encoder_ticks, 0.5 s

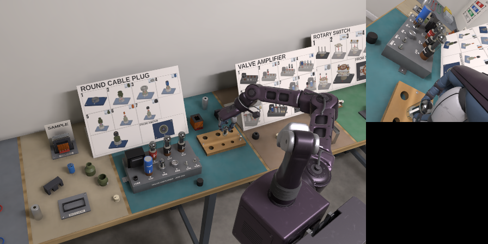R joints 99 64 -114 87 125 -49 -53, 512 -276 111, 0 0 -100, 50 87 0, 8, tips 13 24 104, 13 52 105, 6 38 53, -8 34 49, -18 34 44. Torso joints 682. Base. Camera -213 533 1162, 56 -45 -69, -60 -80 4
3176,2777,756,3037,3467,1494,1443,8,13,24,104,13,52,105,6,38,53,-8,34,49,-18,34,44,682,0,0,2048

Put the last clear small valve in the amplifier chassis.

3309,2674,646,3214,3248,1640,1920,0,14,36,101,15,41,101,6,38,52,-8,35,47,-18,35,43,682,0,0,2048
